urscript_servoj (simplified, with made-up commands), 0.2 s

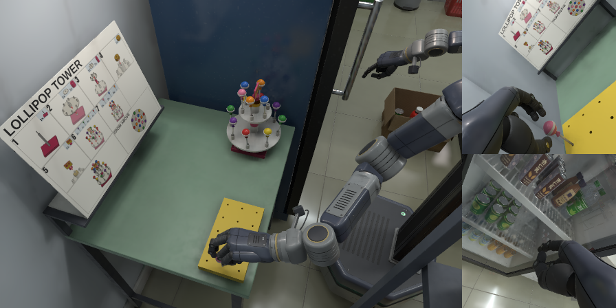R joints -30 -53 25 126 -5 -44 22, 261 -310 856, -2 -21 -98, 100 -7 0, 0, tips 33 78 95, 29 110 122, 6 40 64, -10 37 59, -22 38 55. L joints 24 28 55 72 42 -56 -90, 461 613 901, 43 33 -84, -86 -14 -50, 33, tips 15 -23 124, 24 -70 126, 7 -71 126, -10 -40 66, -21 -39 60. Torso joints 660. Base. Camera 303 864 1652, 30 -55 -78, -89 -46 -1
right: servoj([-0.5222, -0.9262, 0.4400, 2.1945, -0.0839, -0.7732, 0.3905])
right: rq_move(255)
right: set_thumb([0.033, 0.078, 0.095])
right: set_index([0.029, 0.110, 0.122])
right: set_middle([0.006, 0.040, 0.064])
right: set_ring([-0.010, 0.037, 0.059])
right: set_little([-0.022, 0.038, 0.055])
left: servoj([0.4256, 0.4857, 0.9678, 1.2597, 0.7281, -0.9806, -1.5711])
left: rq_move(167)
left: set_thumb([0.015, -0.023, 0.124])
left: set_index([0.024, -0.070, 0.126])
left: set_middle([0.007, -0.071, 0.126])
left: set_ring([-0.010, -0.040, 0.066])
left: set_little([-0.021, -0.039, 0.060])
set_torso([0.660])
set_base([0.000, 0.000, 0.0000])

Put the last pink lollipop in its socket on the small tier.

right: set_index([0.028, 0.109, 0.122])
right: set_middle([0.006, 0.041, 0.064])
left: servoj([0.4356, 0.4960, 0.9637, 1.1934, 0.7505, -0.9401, -1.6211])
left: rq_move(204)
left: set_thumb([0.015, -0.030, 0.124])
left: set_index([0.024, -0.064, 0.126])
left: set_middle([0.007, -0.065, 0.126])
left: set_little([-0.021, -0.039, 0.059])
set_base([0.000, 0.000, 0.0005])
